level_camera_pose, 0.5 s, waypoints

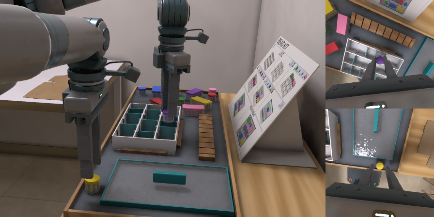R -133 371 645, 0 100 0, -10 0 -99, 45. L 29 348 916, 0 100 0, 41 0 -91, 29. Camera 1228, 1 35 94, 100 -4 0
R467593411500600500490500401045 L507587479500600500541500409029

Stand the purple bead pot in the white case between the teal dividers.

L507594479501600500541500409000
